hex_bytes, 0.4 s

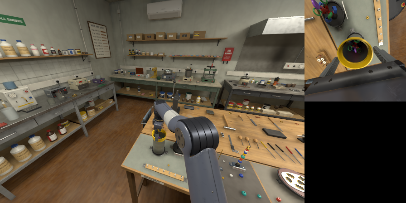R 49 528 538, 0 100 1, -32 1 -95, 110. Base. Camera 709, 0 46 89, 100 0 0

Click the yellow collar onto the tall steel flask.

806810772800800800000800800800
